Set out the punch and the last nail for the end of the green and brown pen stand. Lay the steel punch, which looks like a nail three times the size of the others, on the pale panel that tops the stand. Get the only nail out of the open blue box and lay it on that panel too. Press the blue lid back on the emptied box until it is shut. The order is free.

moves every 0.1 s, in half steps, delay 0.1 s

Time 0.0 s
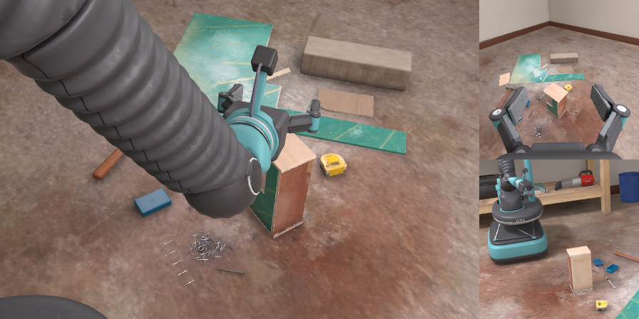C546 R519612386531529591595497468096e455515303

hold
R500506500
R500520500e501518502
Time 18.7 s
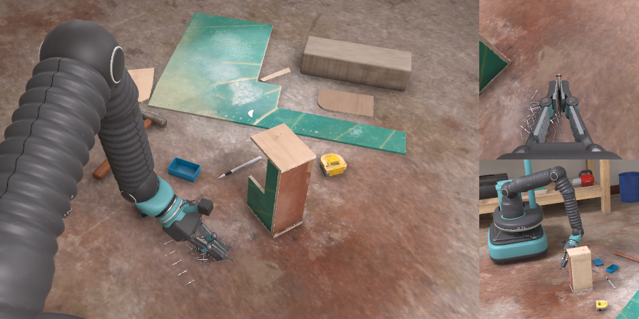C546 R499732404570567476468500405004e453600390

R517434518
R523414523500498500500
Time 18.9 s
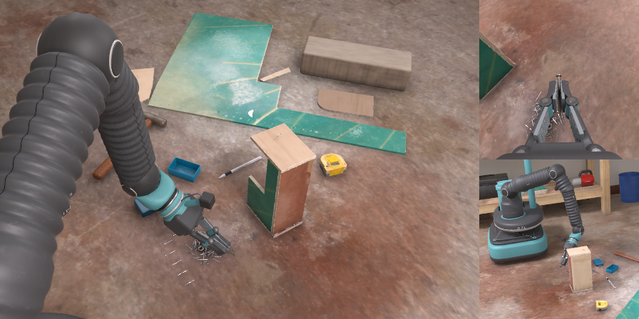C546 R500726405570567476468500405004e454597389

R526398528
R527392530499498498500
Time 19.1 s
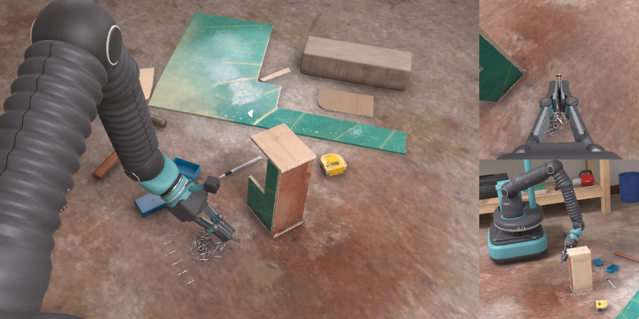C546 R502716408570567477469500405004e455590386

R528390532499498498500
R532390534
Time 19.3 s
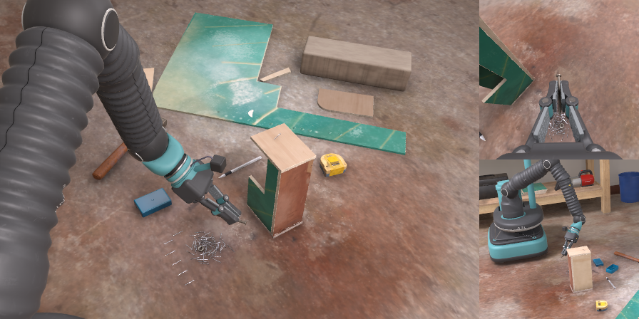C546 R505705411571567478470500405004e456582382

R537394538500498500500
R542398544500496500500
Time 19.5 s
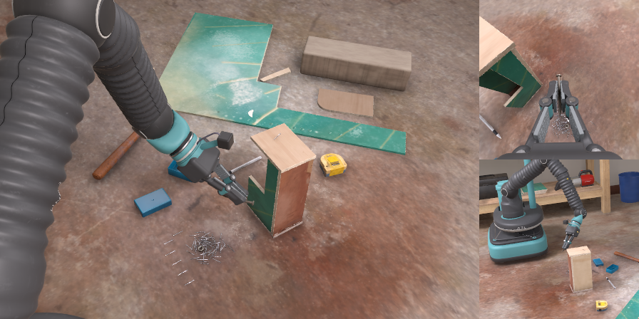C546 R509693415571567478470500405004e456575377

R550408553
R559422559499498498500
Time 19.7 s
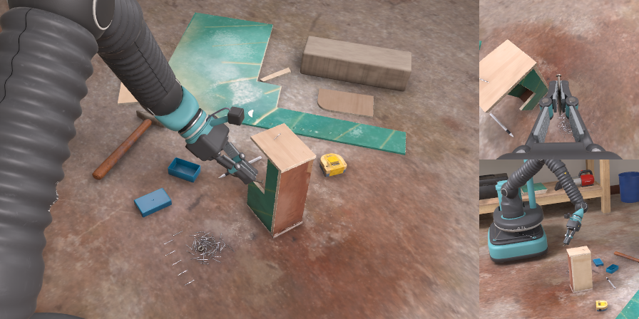C546 R514683420571567479472500404004e457569373

R570450569499498498500
R574480575
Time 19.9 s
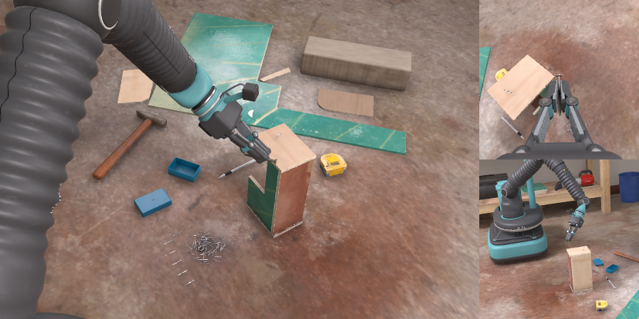C546 R520675426571567479472500404004e460568372

R565514565502498499500
R548534550
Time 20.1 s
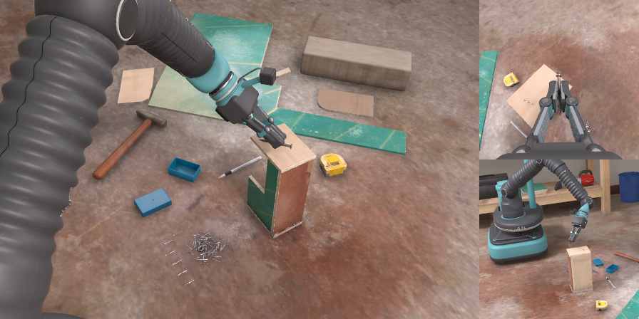C546 R528674434571567479472499404004e463573374

R528538527
R509534511
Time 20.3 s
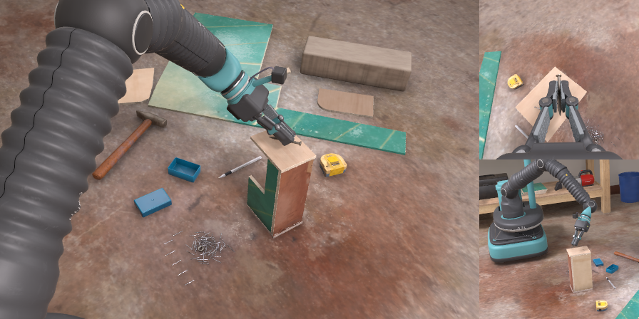C546 R533678439571567479472500404004e466579377

R501526502
R499522498500498500510
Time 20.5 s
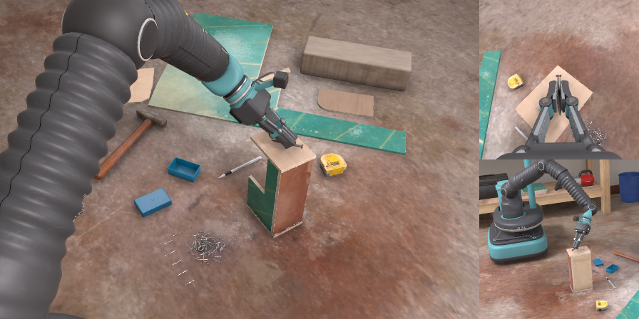C546 R533681439571567480473500404004e467582379

R499514498
hold
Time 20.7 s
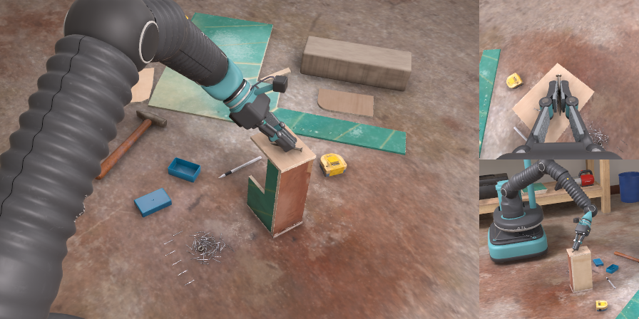C546 R533683439572567480473500404004e468583379

hold
hold
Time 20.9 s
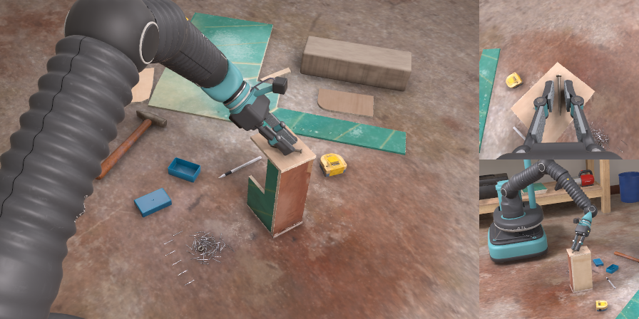C546 R533684439572567480473500404016e468584380

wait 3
R492482503
R482464505500500500540
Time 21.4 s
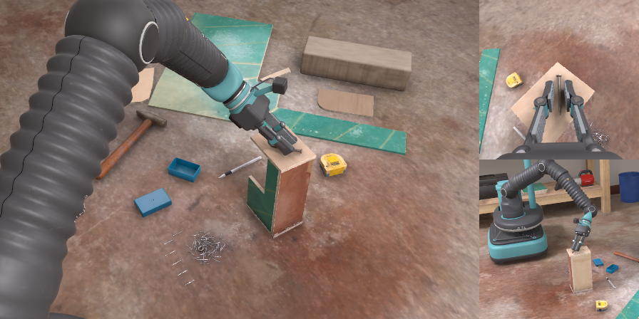C546 R533684439572567480473500404016e468584379

R458450509499494506540
R434450513499488513540
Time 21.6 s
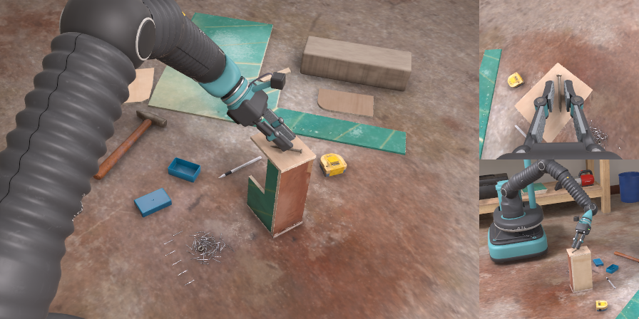C546 R531680440572567480473500404016e466581379

R410464517497480521540
R393492516493474529540
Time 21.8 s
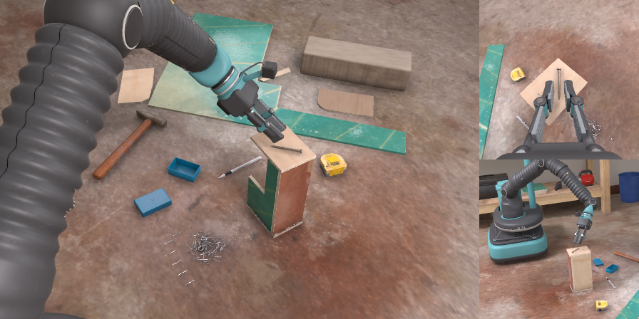C546 R525674441570570483478499403020e463576376

R391526513488472537534
R395550512488470539500
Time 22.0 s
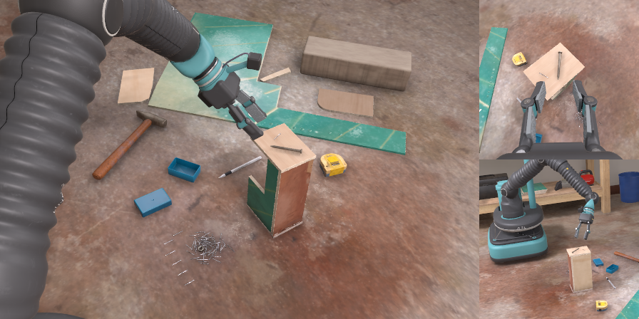C546 R514673443564576488487495401054e458571375

R403572510489468541500
R407580509490468543500
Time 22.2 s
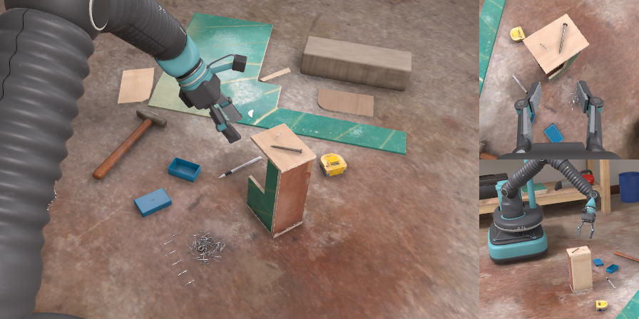C546 R502678444554584491499489401062e455570375

R413586507493470543500
R416588508496470541500
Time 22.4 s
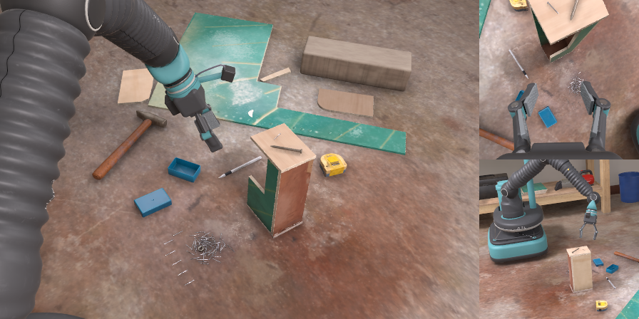C546 R493686445542590493513486402069e454572376

R421592507498472537500
R422594506499472534500
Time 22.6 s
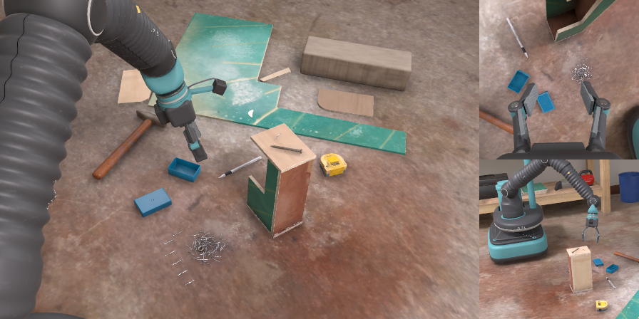C546 R484695446529596495525487404069e454575378

R424594505501474531500
R425592507503476527500
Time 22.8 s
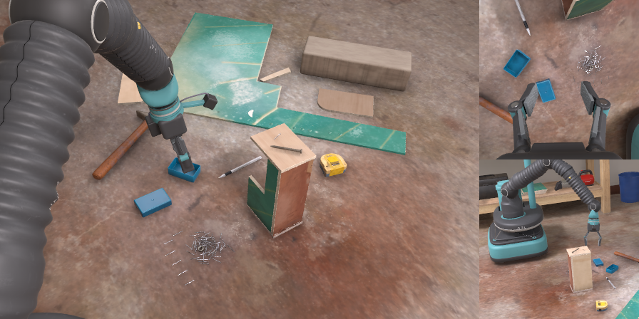C546 R475705447518598497536490407069e453580381

R430586506503480522500
R438574505501482516500
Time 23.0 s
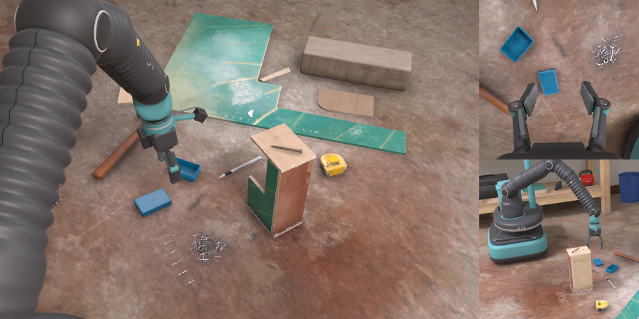C546 R467715447509600499545495411069e452585384

R456556503502488511500
R471538503502492506500
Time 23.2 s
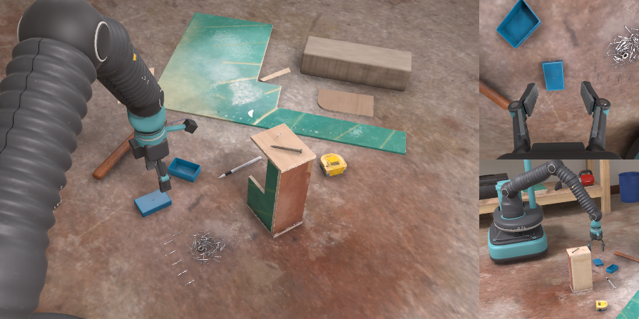C546 R460723448503600499551498414069e450591387

R484518501
hold
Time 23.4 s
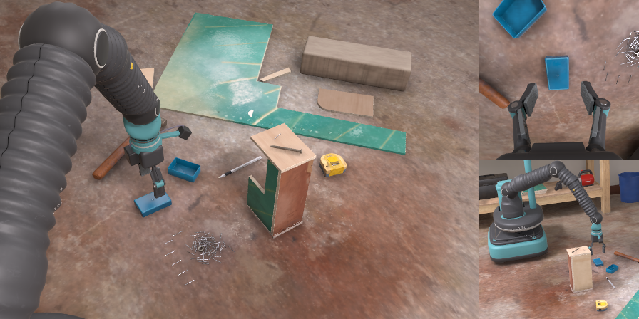C546 R457727448501600500553499415069e449594388

hold
hold
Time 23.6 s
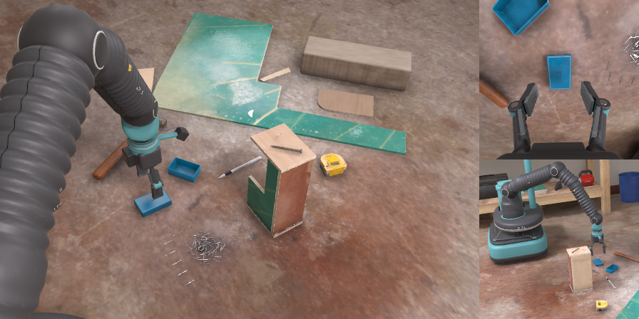C546 R456728448501600500554500416069e449594388

R502522499
R502544499
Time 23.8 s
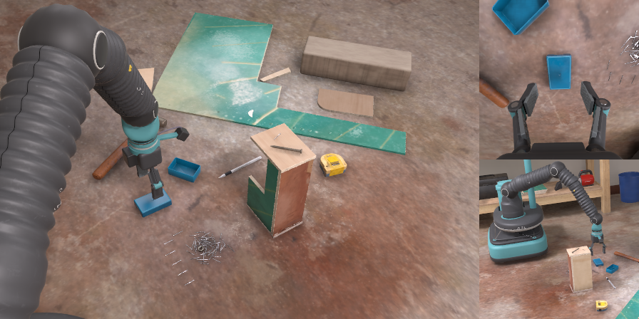C546 R456728448501600500554500416069e449594388

R501560497
R500558500
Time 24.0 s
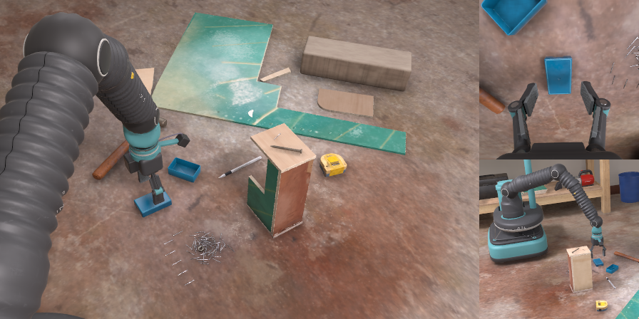C546 R457734448500600500554500416069e449598390

R500550500
R500534500
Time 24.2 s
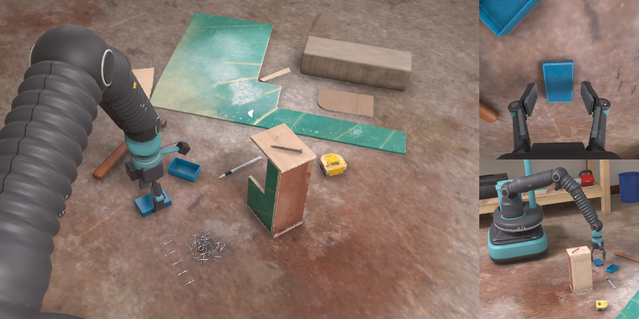C546 R457740448500600500554499416069e450603391

R500516500
hold
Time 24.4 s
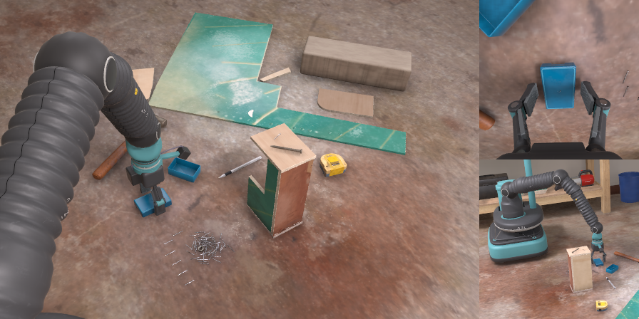C546 R457743448500600500554500416069e450606392

hold
R500498500501500502460
R500498500501500502460
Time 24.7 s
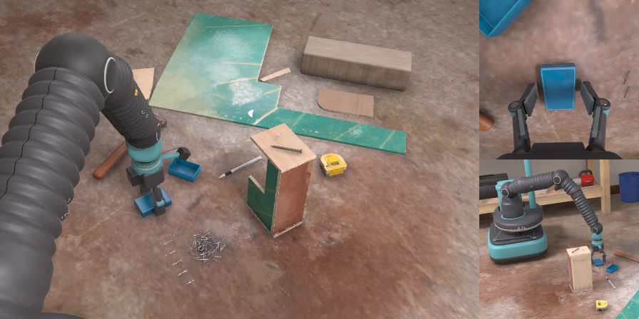C546 R457743448500600500554500416069e450607392

R500500500500500500460
hold
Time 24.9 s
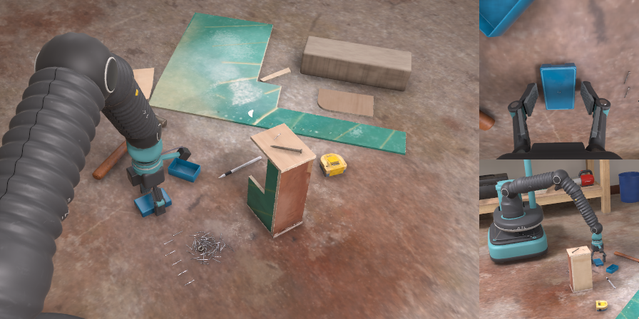C546 R457743448500600500554500416069e450606392

hold
R500498500500500500460
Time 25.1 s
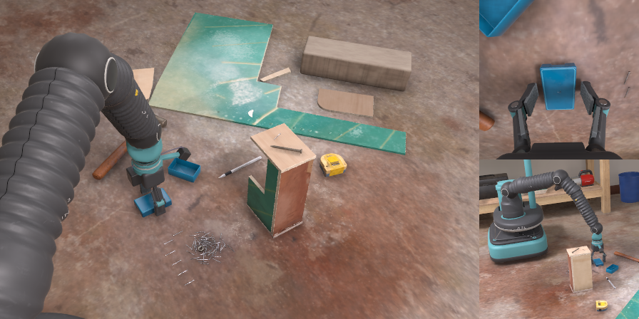C546 R456743448500600500554500416065e450607392

R500498500500500500460
R500500500500500500490
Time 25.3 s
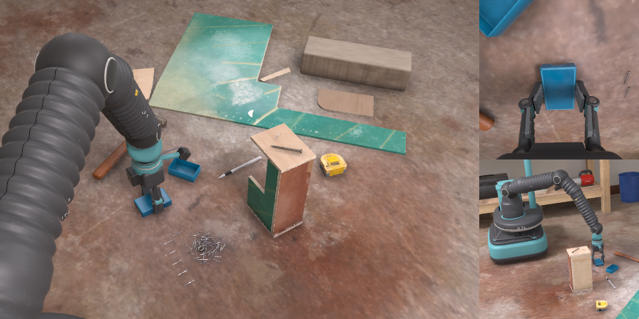C546 R456743448500600500554500416049e450606392

R500500500500500500490
R500500500500500500490
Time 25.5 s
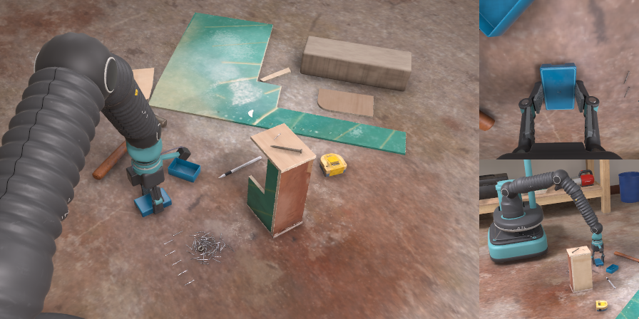C546 R456743448500600500554500416049e450606392

hold
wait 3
R500480500
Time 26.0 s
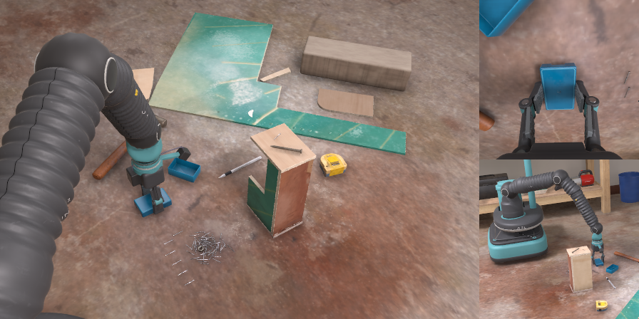C546 R456743448500600500554500416049e450607392

R501458504500502500500
R507442522500516500500
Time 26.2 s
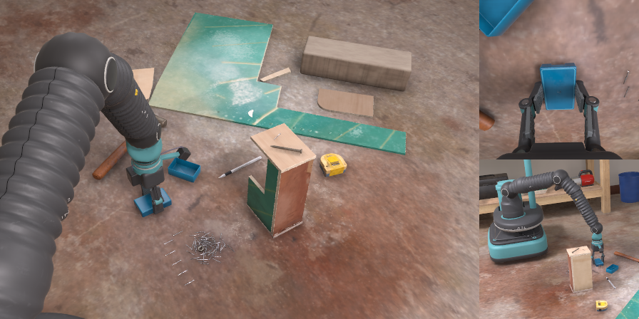C546 R456742448500600500554500416049e450605392

R516442538500532500500
R519454550500544500500
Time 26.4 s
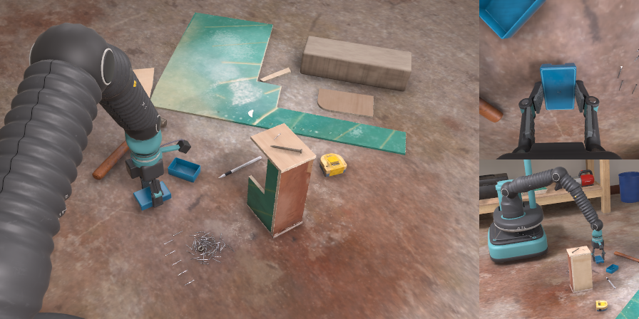C546 R457736450500600500550500413049e450602391

R520472554500552500500
R520488552500556500500
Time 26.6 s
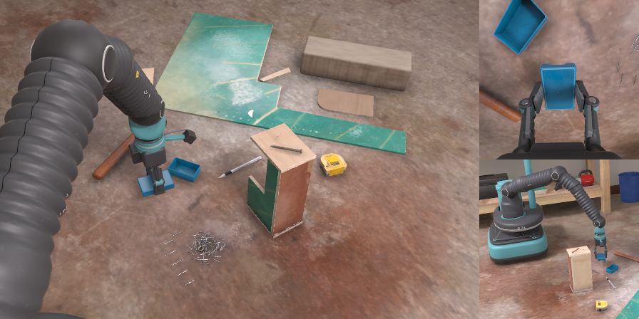C546 R459731455500600500536500407049e451601390

R520492552500558500500
R520494552500558500500
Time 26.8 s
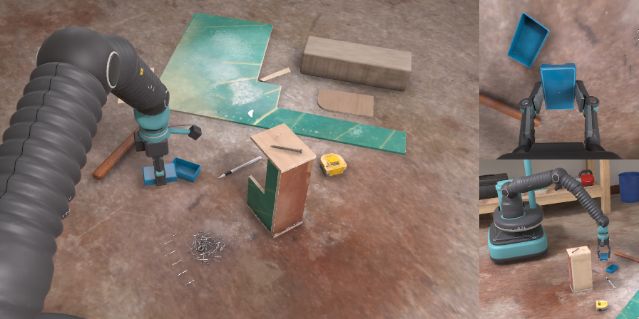C546 R461729461500600500516500401049e452604391

R521494553501556502500
R521494553503550501500
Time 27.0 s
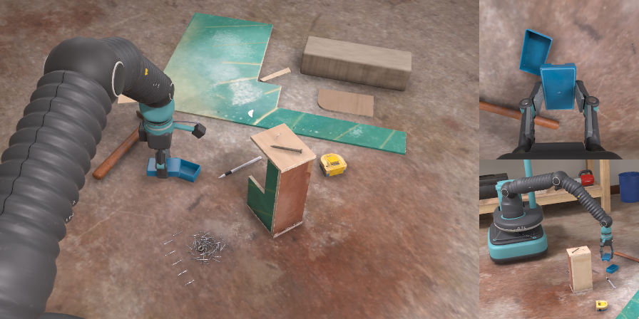C546 R463728466500600499494499400049e453609392

R520494552502544499500
R513496542500530500500
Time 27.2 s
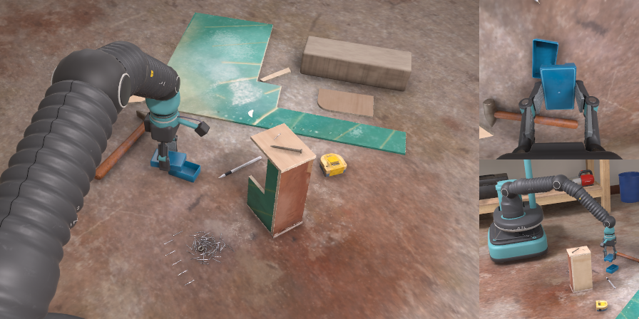C546 R466728472500600500475500403049e454615393

R509498528500518500500
R504498514
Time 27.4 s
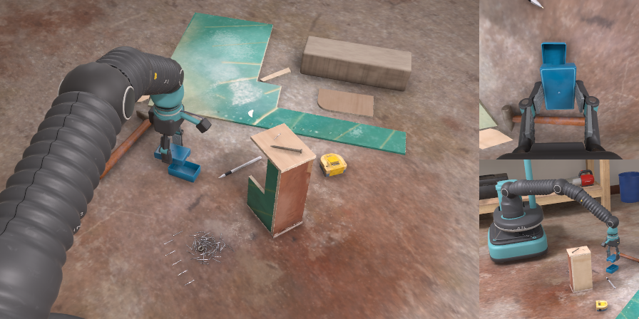C546 R467727476500600500463500407049e454621394

hold
hold
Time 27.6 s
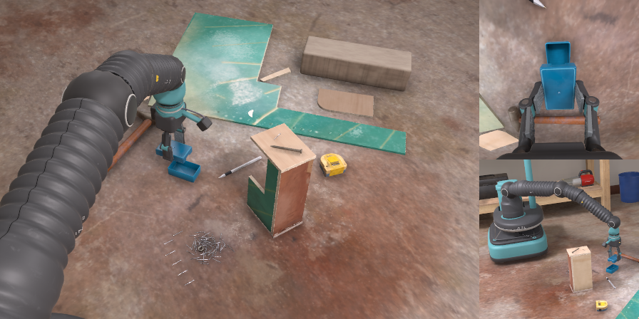C546 R468727478500600500460500408049e454623394

hold
R511512491506500494500
R519526482510500486500
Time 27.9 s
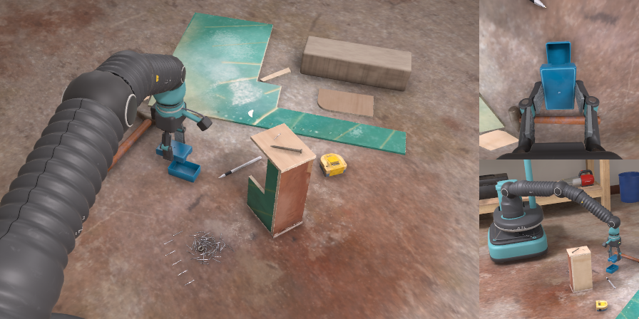C546 R468727478500600500460500408049e454623394

R521532481512500485500
R516532487509498489500
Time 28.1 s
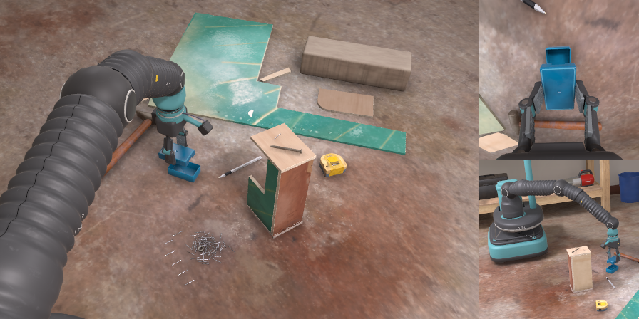C546 R470730476505600503460505408049e454620394

R509528492
R505522497501500497500
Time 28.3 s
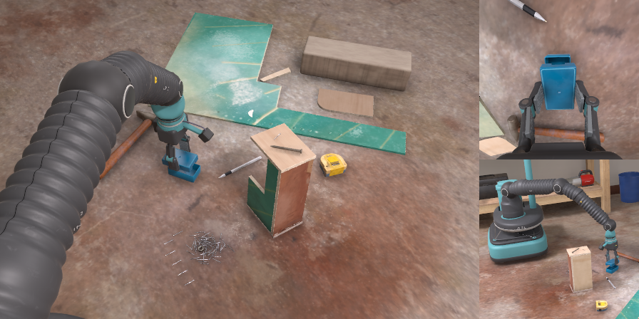C546 R472733475509599507461510408049e454619394

R507512503
R509504503
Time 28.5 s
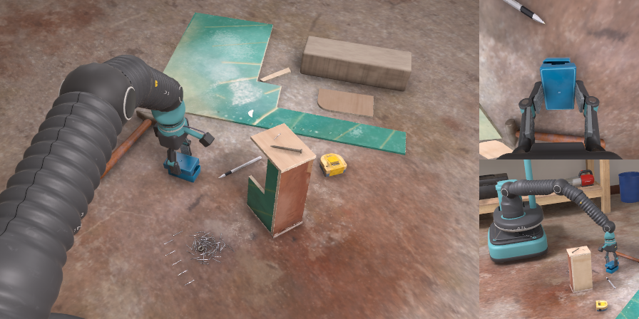C546 R472736474510599507461511408049e454620394

R508498504
R504500502499500503500
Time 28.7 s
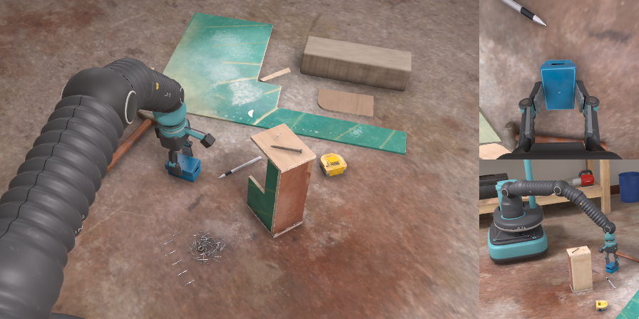C546 R473737475510599507461510408049e455622394

R504506502494500506500
R504508502492500510500
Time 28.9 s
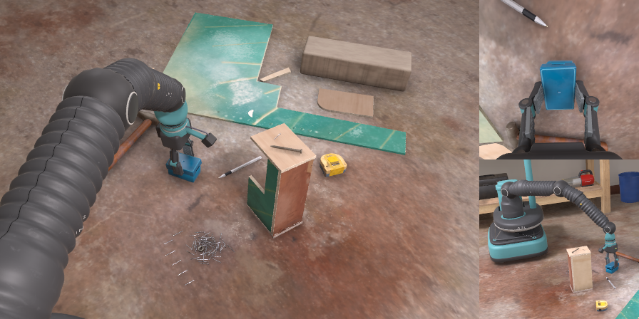C546 R474737475509599507461510408049e455622394

R503510501492500513500
R501508502493500512500
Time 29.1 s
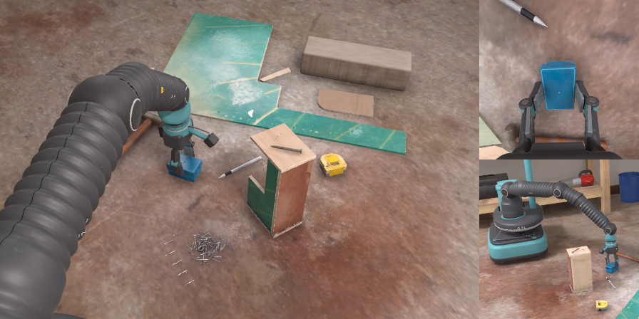C546 R474738475506600504461506408049e456626394

R500514500496500508500
R499516498
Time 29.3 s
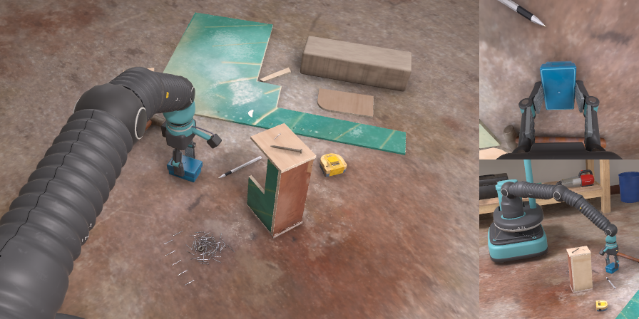C546 R474738475501600501461502408049e458630394

R499514498
R498512501500500500500
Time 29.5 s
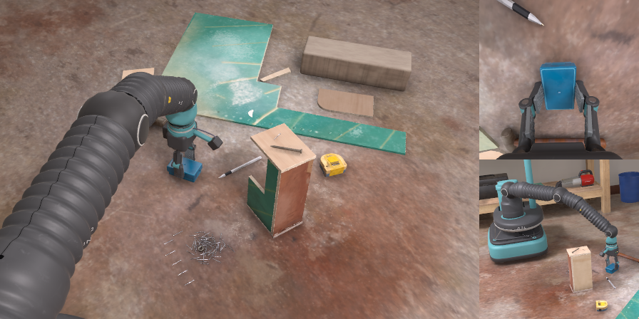C546 R474740475500600500461500408049e458633394

R498512501
R499514498
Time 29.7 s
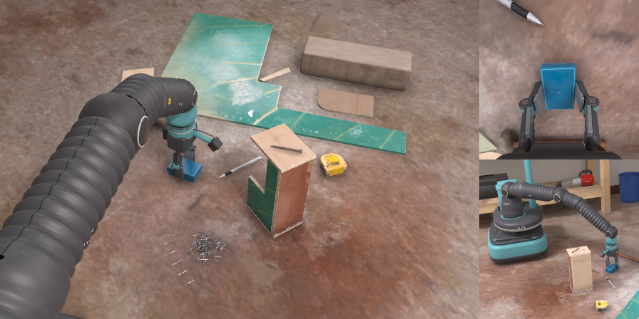C546 R474741475500600500461500408049e458634394

R499514498
R499512498
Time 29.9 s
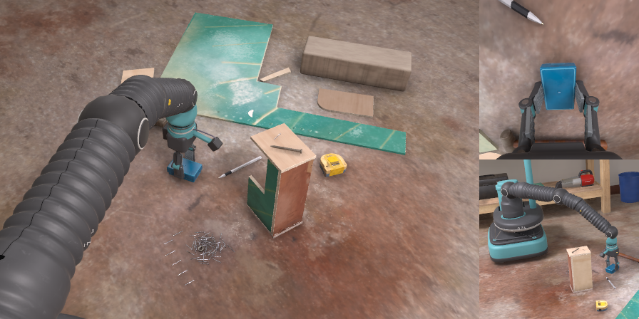C546 R474741476500600500461500408049e458634394

R499504498
R499494498
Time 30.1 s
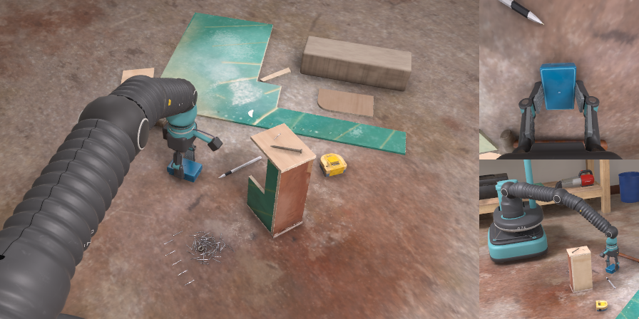C546 R474741476500600500461500408049e458634394

R499484498
R500478500
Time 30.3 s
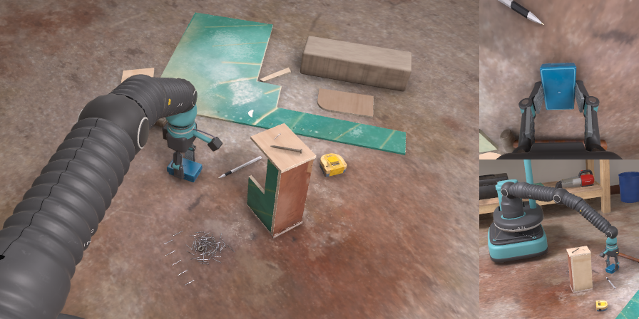C546 R474741475500600500461500408049e458633394

R500484500
hold
